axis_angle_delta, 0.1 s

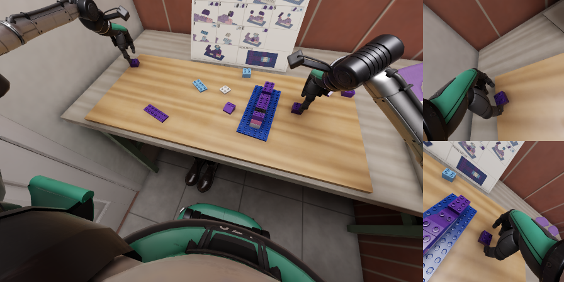R 535 -157 63, 1 0 -100, 99 -12 1, 32, tips 15 14 124, 15 79 125, 7 44 74, -10 41 66, -22 39 60. L 657 523 60, 0 0 -100, -96 -28 0, 33, tips 15 -14 124, 15 -79 125, 6 -44 74, -10 -40 66, -21 -39 59. Base. Camera 141 19 419, 46 16 -87, 25 -97 -4

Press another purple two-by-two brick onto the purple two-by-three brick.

right position: 0.0 0.0 -0.1; rotation: -0.59 -0.27 -0.76 0.2; gripper: 3.2; thumb: 0.0 0.0 0.0; index: 0.0 0.1 0.0; middle: 0.0 0.0 0.0; ring: 0.0 0.0 0.0; little: 0.0 0.0 0.0
left thumb: 0.0 0.0 0.0; index: 0.0 0.0 0.0; middle: 0.0 0.0 0.0; ring: 0.0 0.0 0.0; little: 0.0 0.0 0.0
base: 0.0 0.0 0.0
